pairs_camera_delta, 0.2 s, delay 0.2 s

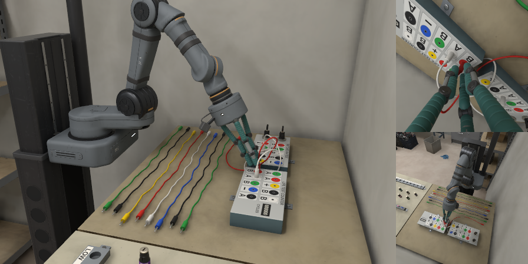R 164 81 1022, 47 87 14, -80 35 49, 14. Base. Camera 1340, 1 -93 -36

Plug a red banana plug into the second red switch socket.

position x=-18 y=-54 z=+3 rotation rx=+5.3 ry=+3.0 rz=+3.5
